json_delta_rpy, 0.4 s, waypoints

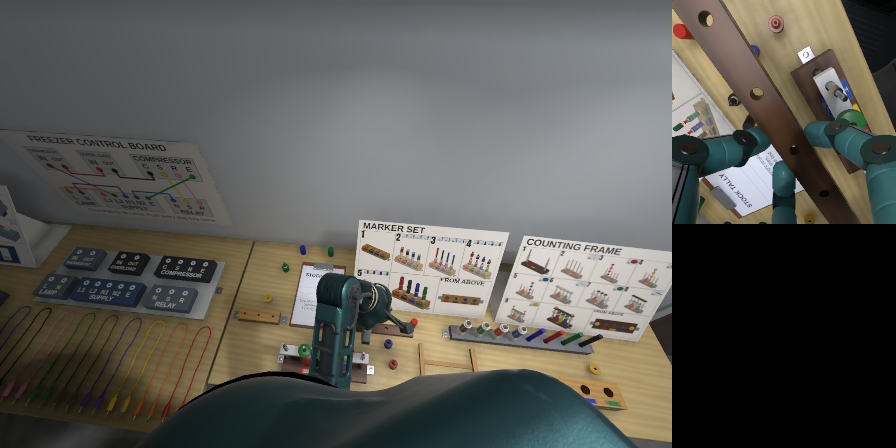R 258 -250 982, -2 -1 -100, 21 98 -1, 27, tips 0 -20 151, 23 13 153, -16 9 151. Base. Head -35 52. Camera 92 -43 1706, 50 -35 -79, -57 -82 0

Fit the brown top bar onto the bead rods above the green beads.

{"arm": {"position": {"x": 29.4, "y": 85.1, "z": 6.1}, "rotation": {"roll": 0.7, "pitch": -0.7, "yaw": 0.9}, "grip": 0.08, "thumb": {"thumb_x": 0.0, "thumb_y": 2.6, "thumb_z": -1.2}, "index": {"index_x": -11.0, "index_y": -6.6, "index_z": -4.2}, "middle": {"middle_x": 4.5, "middle_y": -3.0, "middle_z": -1.9}}, "head": {"pan": 0.1, "tilt": 0.0}}
